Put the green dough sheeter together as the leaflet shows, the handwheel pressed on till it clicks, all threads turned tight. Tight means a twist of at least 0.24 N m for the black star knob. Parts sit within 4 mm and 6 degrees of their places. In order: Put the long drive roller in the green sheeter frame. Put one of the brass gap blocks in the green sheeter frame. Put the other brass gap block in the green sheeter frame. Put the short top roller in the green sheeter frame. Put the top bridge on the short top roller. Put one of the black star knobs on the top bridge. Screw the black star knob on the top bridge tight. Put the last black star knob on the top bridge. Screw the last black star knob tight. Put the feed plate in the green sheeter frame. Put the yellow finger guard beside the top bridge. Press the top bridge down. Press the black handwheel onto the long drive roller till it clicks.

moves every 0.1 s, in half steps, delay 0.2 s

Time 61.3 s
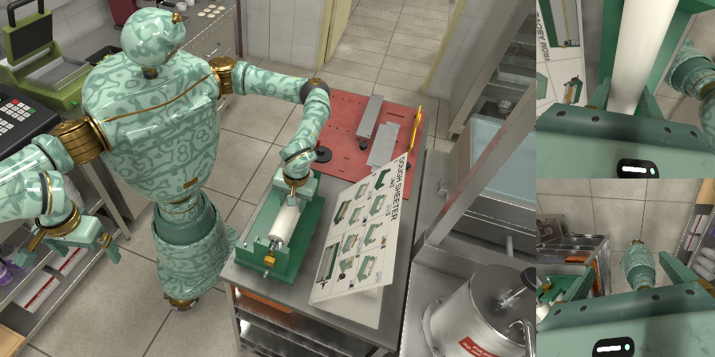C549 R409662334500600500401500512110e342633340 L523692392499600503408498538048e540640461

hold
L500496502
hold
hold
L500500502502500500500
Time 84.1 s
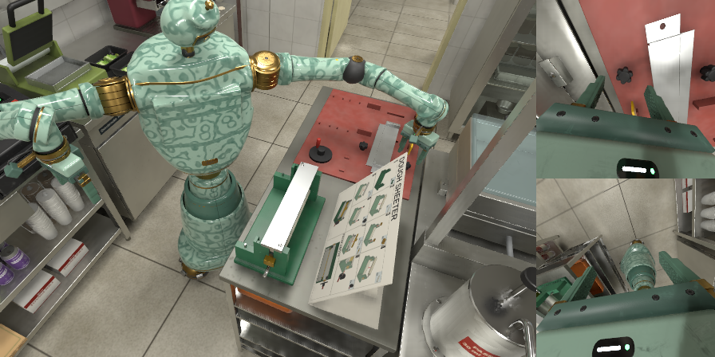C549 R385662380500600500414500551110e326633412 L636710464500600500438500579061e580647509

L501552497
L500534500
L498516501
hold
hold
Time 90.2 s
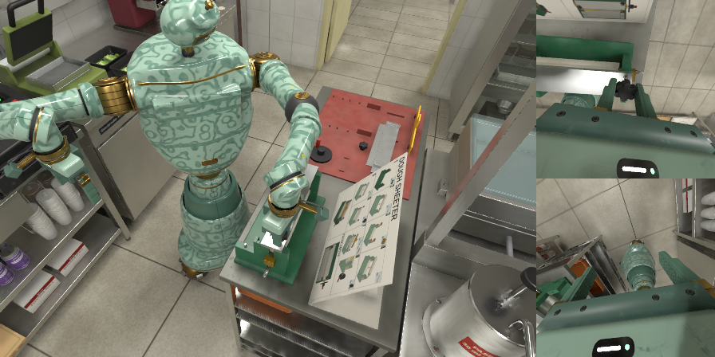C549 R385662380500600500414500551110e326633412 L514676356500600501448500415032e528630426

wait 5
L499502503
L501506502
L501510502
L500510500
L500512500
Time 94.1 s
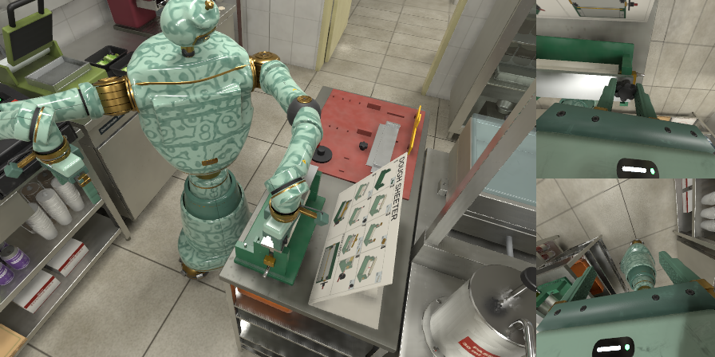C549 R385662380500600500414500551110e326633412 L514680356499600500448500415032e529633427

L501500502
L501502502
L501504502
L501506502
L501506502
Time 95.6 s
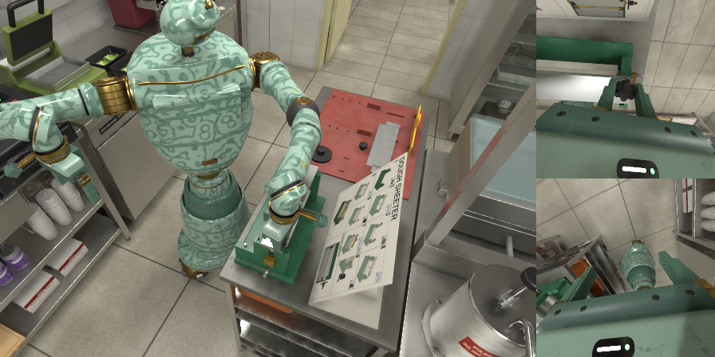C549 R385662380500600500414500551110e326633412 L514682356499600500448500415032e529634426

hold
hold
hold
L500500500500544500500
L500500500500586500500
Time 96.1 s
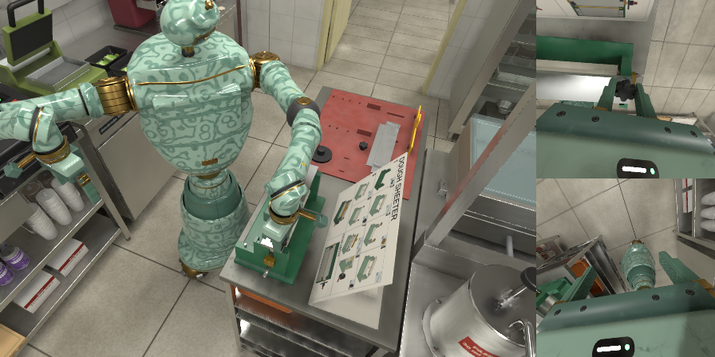C549 R385662380500600500414500551110e326633412 L514682356499600500448500415032e529634426

L500500500500606500500
L501500502500606500500
L501500502500606500500
L501500502500606500500
L503500501500606500500
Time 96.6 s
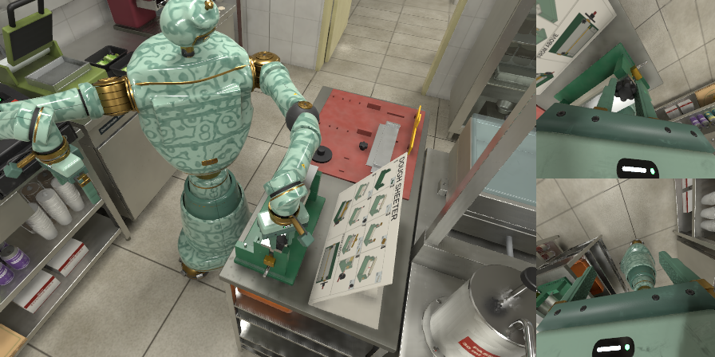C549 R385662380500600500414500551110e326633412 L514682356499600500403499476032e528636426

L504500502500606500500
L504502502498608501500
L506502501498606501500
L506502501498606501500
L506502501500606500500
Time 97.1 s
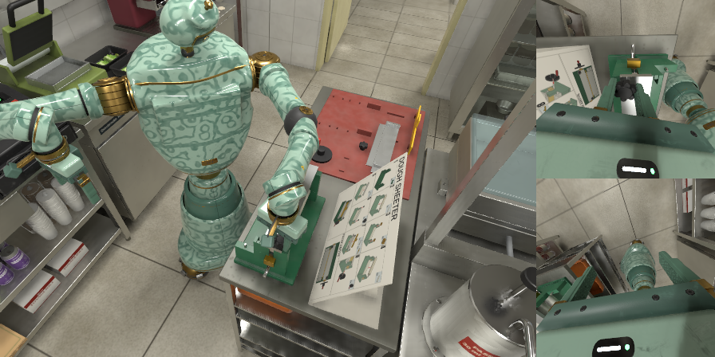C549 R385662380500600500414500551110e326633412 L513682356499600500426499568032e528640425

L506502501500604500500
L507502500498604501500
L507502500498608501500
L507502500500606500500
L506502498500606500500
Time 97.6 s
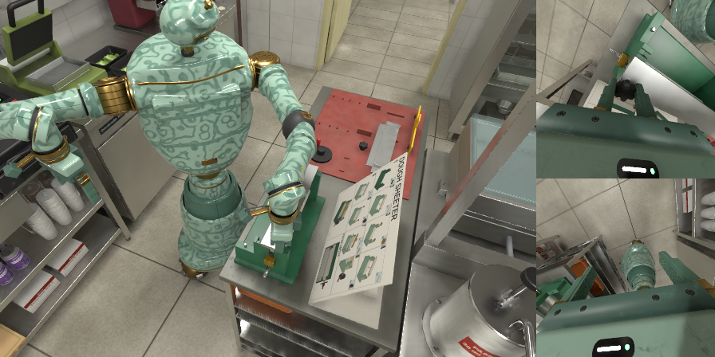C549 R385662380500600500414500551110e326633412 L513682356499600501505500600032e527643425

L508502497498604501500
L508502497498604501500
L505502497498606501500e500504500
L505502497498606501500
L505502497498604501500
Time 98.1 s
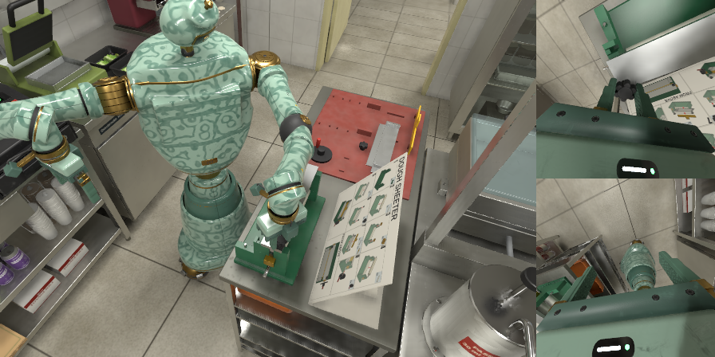C549 R385662380500600500414500551110e326633412 L513682356499600501590500544032e525646425

L504502495498606501500
L502502496498608501500
L502502496499606503500
L502502496499600503500
L501502497499564503500
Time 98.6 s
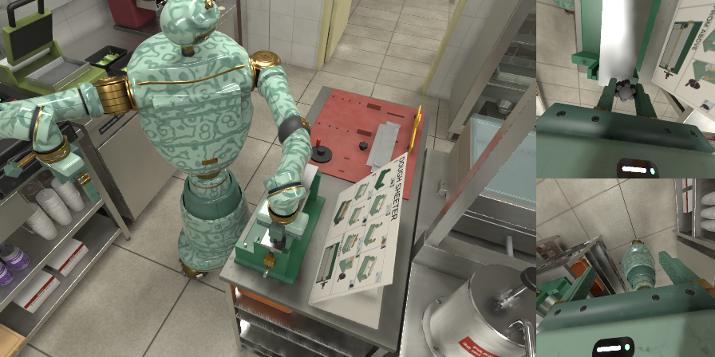C549 R385662380500600500414500551110e326633412 L514682356500600501591500459032e524648424

hold
hold
hold
L500500500500500500500
hold
hold
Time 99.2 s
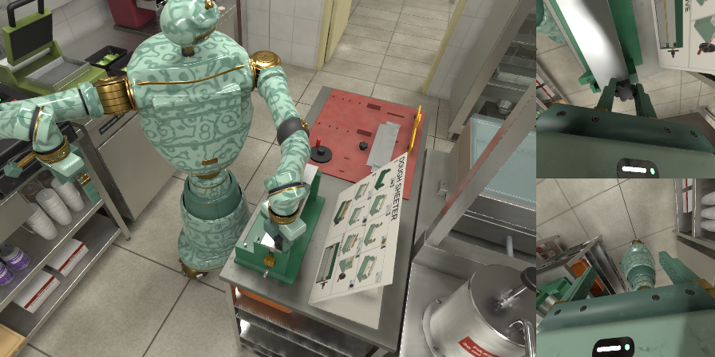C549 R385662380500600500414500551110e326633412 L514682356500600500562500422032e523649424

hold
L500500500500500500500
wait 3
L500500500500496500520
L499502498499486503500
L501502497499452503500
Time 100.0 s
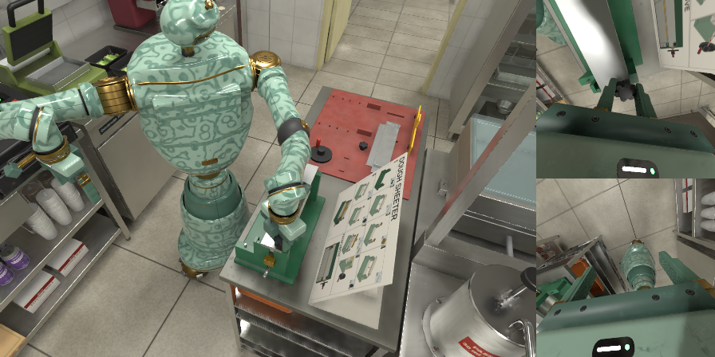C549 R385662380500600500414500551110e326633412 L514682356500600500562500421032e523649424

L500500500500416500500
L498498501500398500500
L498498501500392500500
L501500502500390500500
L503500501500392500500
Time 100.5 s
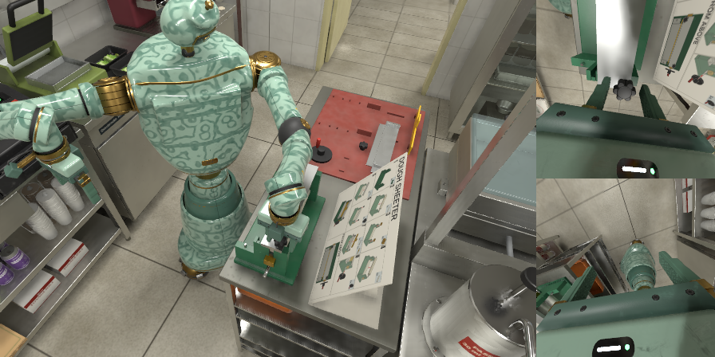C549 R385662380500600500414500551110e326633412 L514682356499600500589501454052e524648424

L501498502500390500500
L498498501500390500500
L500498500502390499500
L500498500500392500500
L501498502500390500500
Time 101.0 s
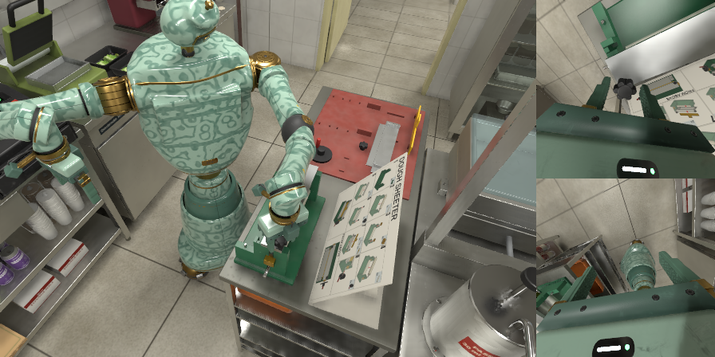C549 R385662380500600500414500551110e326633412 L514682356499600500581501559052e526646425

L501500502500390500500
L501498502500390500500
L498498501501388502500
L498498501501392502500
L501500502500392500500
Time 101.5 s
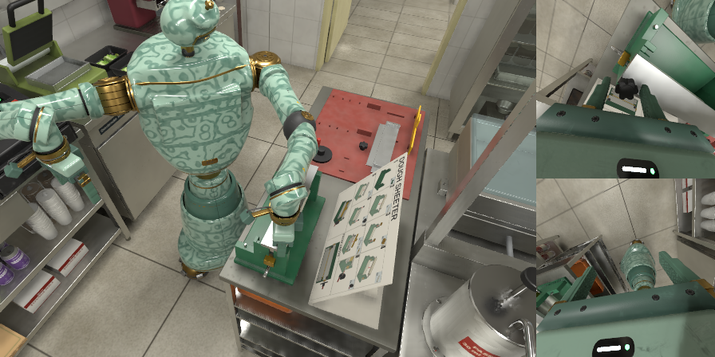C549 R385662380500600500414500551110e326633412 L514682356499600500494500600052e527643425

L501498502500392500500
L500498500500390500500
L500498500500390500500e503480501
L498498501501388502500
L501498502501392502500
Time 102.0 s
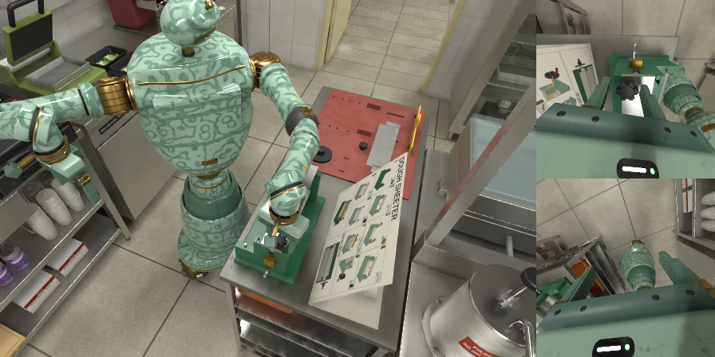C549 R385662380500600500414500551110e326633412 L514682356499600500413499549052e528640426

L501498502500390500500
L501498502500390500500
L498498501500392500500
L498498501500390500500
L498498501500398500500
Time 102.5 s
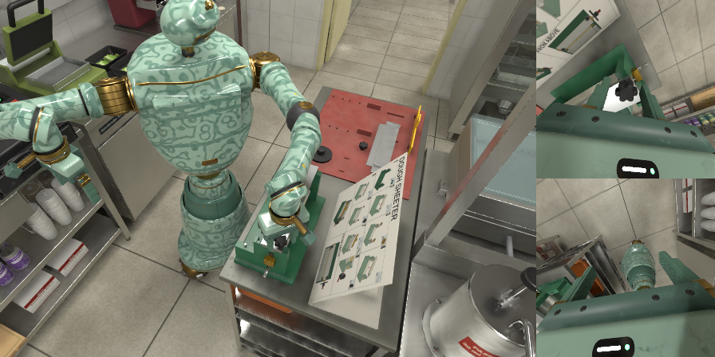C549 R385662380500600500414500551110e326633412 L514682356499600500412499452052e529636426

L501500502500434500500
L501498502498476501500
hold
hold
L500500500500502500460
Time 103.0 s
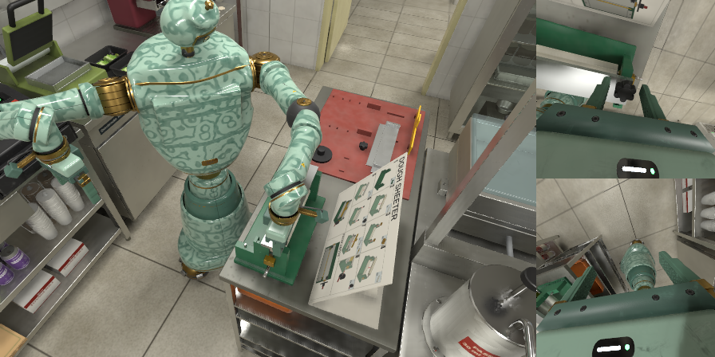C549 R385662380500600500414500551110e326633412 L514682356499600500464500407052e529634426

L500500500500500500460
L500500500500500500466
hold
L500500500500508500500
L500500500500544500500
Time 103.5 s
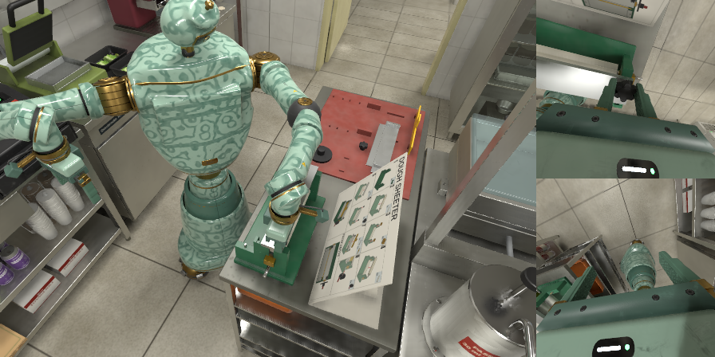C549 R385662380500600500414500551110e326633412 L514682356499600500464500407032e529634426

L500500500500586500500
L498500501500606500500
L499500503500608500500e499508498
L499500503500612500500
L502500503500610500500
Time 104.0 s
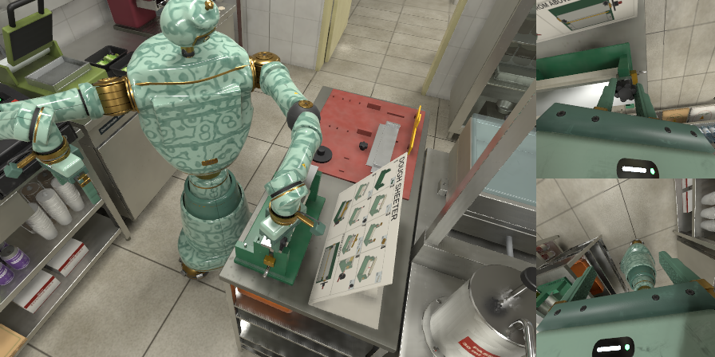C549 R385662380500600500414500551110e326633412 L514682356499600500423499436032e529636426

L502500503500610500500
L502500503499610498500
L505500504499610498500
L505500504500610500500
L507502503499612498500
